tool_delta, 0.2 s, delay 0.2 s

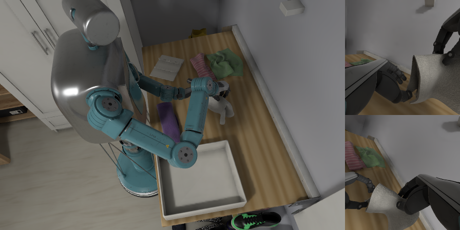R 127 902 664, 4 100 3, 83 -5 56, 7, tips 12 38 123, 22 59 124, 5 61 125. L 84 998 724, 75 50 -43, -57 16 -81, 31, tips 15 -24 124, 21 -70 126, 4 -69 125. Base. Camera 1915, -9 84 54, 99 11 0

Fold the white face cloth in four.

R500500500500500500493t505514495i499491497m500493497 L499500518t500500500i500500500m500500500 B500500500
